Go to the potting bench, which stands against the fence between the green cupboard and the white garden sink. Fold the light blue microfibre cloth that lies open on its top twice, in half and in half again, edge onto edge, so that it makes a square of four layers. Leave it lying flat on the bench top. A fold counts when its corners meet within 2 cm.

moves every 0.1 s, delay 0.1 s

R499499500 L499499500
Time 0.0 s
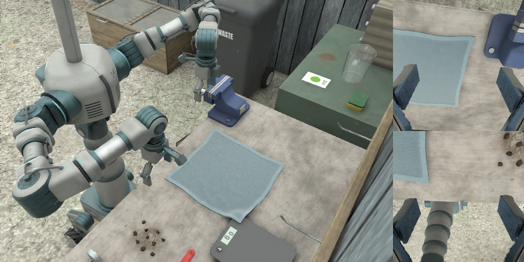C545 R466707414500600500448500414096e403664366 L504693493499600500551501586096e504653572

B505503500
B516509500
L501499500 B530516500
B538521500
B539522501
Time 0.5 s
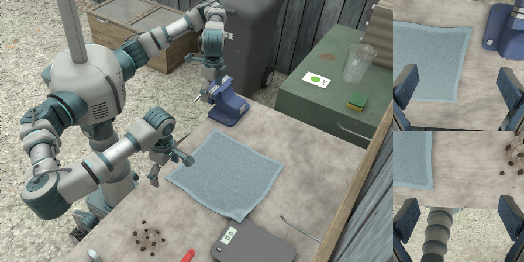C545 R475707412500600501448501414096e410665366 L513693491500600500551500586096e511653572

B532518501
B520510500
R492496500
hold
hold
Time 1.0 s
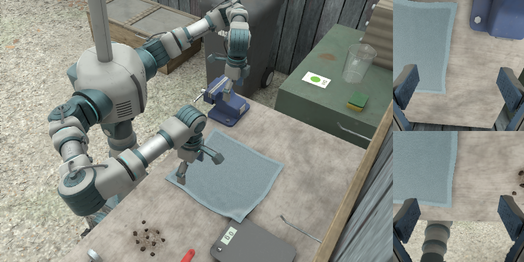C545 R491707415499600500448499414096e426664366 L529694494499600499551502586096e527653572

hold
hold
hold
hold
hold
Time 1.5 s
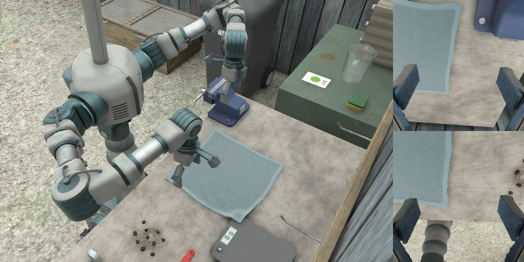C545 R489707413500600501448500414096e426664365 L527693491499600500551501586096e526653571

hold
hold
R503501497500505500495 L503502495500496500495
R508503495500511500483 L509507490500491500483
R516506492500518500500 L517513482500484500500
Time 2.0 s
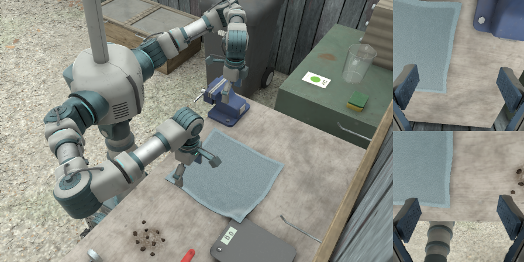C545 R491708413500600500444500417089e426665366 L529694491499600499547501588093e527653571

R522508489500525500482 L524518476500477500476
R527509488500530499500 L529521471500473499500
R530509486500534499478 L532523468500471499478e509504467
R531509486500535499500 L533524467500470499500e508504463
R531509486499535499478 L534524468500469499478e507506462
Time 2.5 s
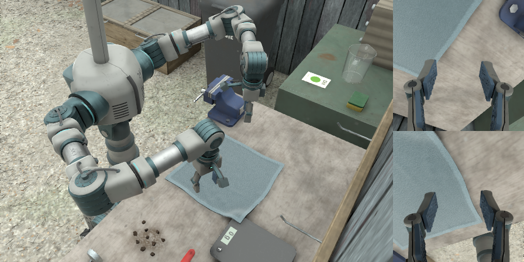C545 R505713406499600501409500458050e433666369 L544706476499600500502500600050e531655557

R530510486499535499500 L534524468499469499500
R530510486500534499500 L533524468499469498500
R530512486500534499500 L533525468499469498500
R529513487499534499500 L533525468500470499500
R526515489499533499500 L530525471500472499500
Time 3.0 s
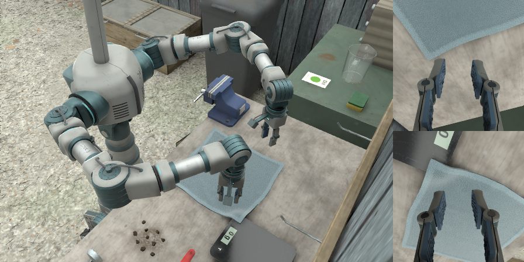C545 R523720398499600501402499522034e444669376 L563721459499600500446499584034e534661536

R522515491499529499500 L525523475499475498500
R514512493499521499500 L518517482499481498500
R507508497499513499500 L510511489499488498500
R502503499500507499500 L504505496499494499500
L500500500500498499500
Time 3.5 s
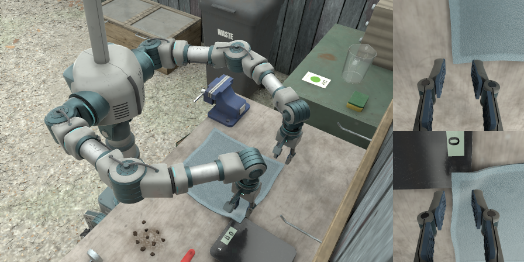C545 R532727394499600500419500559034e452673382 L574731448499600500420499560034e533669518

R499498501
R499498501
hold
hold
R498497501e502497503 L498497501
L498497502
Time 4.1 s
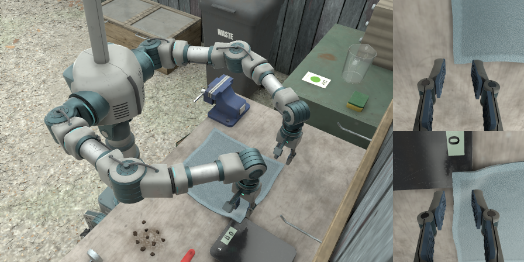C545 R532727394500600500420500560034e452673382 L574731448500600500420500560034e533669517

R498497501 L498497502
hold
hold
R501506501 L500507500
R503514502 L500516500
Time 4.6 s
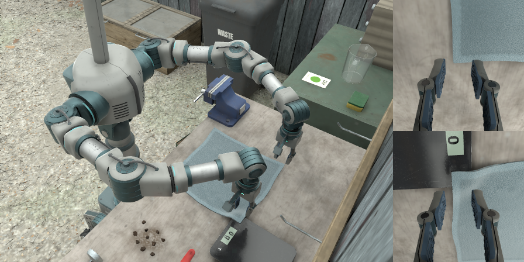C545 R532727394500600500420500560034e452671382 L574731448500600500420500560034e533669518

R503520502 L500522500499500500500
R502520501 L501522500
R500517501 L500517501
R499510501 L498511501
R498504502 L497505502
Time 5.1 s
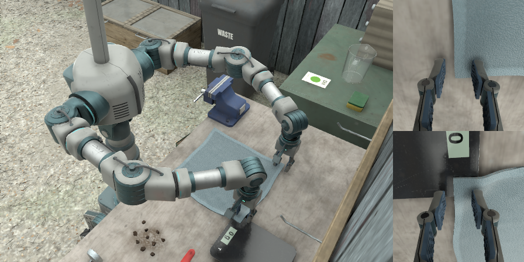C545 R534737395500600500420500560034e454677383 L575742448500600500420500560034e533675517

R497500502499500500493 L496500502500500500493
R496499502 L496500502
R496498502500500500489 L496500503500500500486
R497498502 L497500503
R497499502500500500492 L497500502500500500492
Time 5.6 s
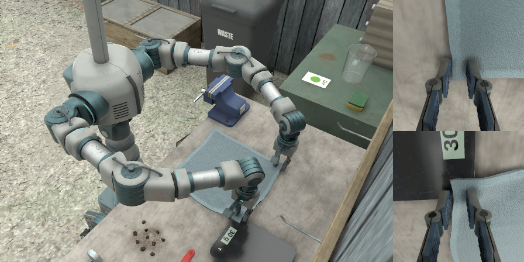C545 R533738396500600500420500560020e453677382 L574743449500600500420500560019e533675518

R497499502 L497500502
R497498502500500500493 L497500503500500500493
R498498501500500500494 L497499502500500500494
R498498501
R499497500500500500495 L499498501
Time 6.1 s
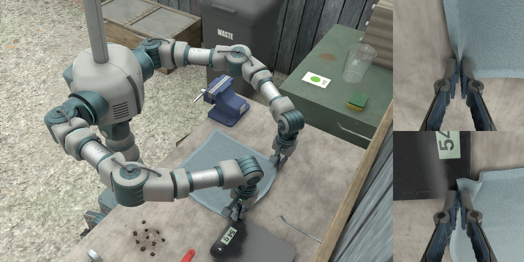C545 R532738397500600500420500560004e453677382 L573743450500600500420500560005e534675519

R498495500 L498496501
R497491502 L497490502
R494485504 L495483504e499490502
R489475508 L490472508
R484467512 L484464513
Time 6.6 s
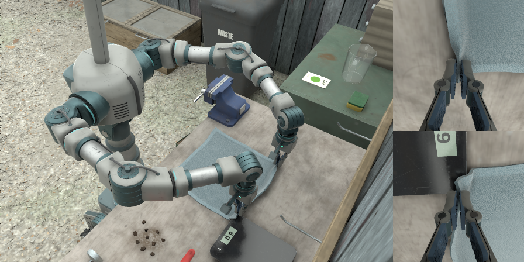C545 R530734398500600500420500560002e452675381 L572738451500600500420500560005e534672521

R479464516 L479460516
R475465519 L475461519
R472469521 L473465521
R470473523 L471468523500499500500
R468478525e487487494 L468472525
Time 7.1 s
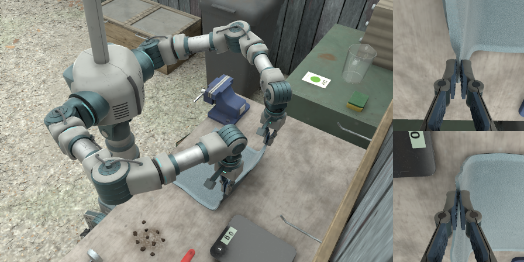C545 R518716407500600499420501560002e444666376 L560719460500600499420501560005e534660535

R468482525e488488495 L467477526
R473489521e491493496 L472485522
R480495515 L479492516
R489498508 L489497508
hold
